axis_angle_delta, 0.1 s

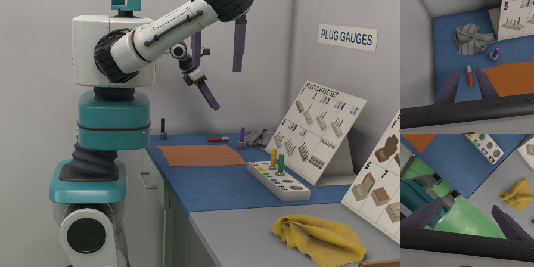R 300 -120 1198, 0 0 -100, 64 -77 0, 128. L 421 540 967, 56 4 -82, 8 -100 0, 42. Base. Camera 42 -1530 1350, 15 96 -23, 99 -15 3

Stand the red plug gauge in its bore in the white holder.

right position: 0.0 0.0 0.0
left position: 0.0 0.1 0.0; rotation: 0.94 0.23 0.27 0.2
base: 0.0 0.0 0.0
